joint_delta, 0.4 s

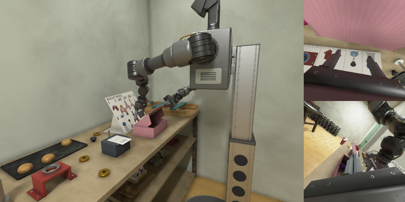R joints 33 54 -72 106 -13 38 -12, 387 -121 195, 1 100 0, 63 0 78, 2. L joints 79 -6 -104 67 -70 -20 -18, 569 -24 106, 26 0 -97, 1 100 0, 79. Torso joints 865. Base. Camera -62 961 440, 46 -87 -18, -89 -46 -3

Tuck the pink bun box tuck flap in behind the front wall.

R499500501499501500502498 L495502498502505496501500 B500500500
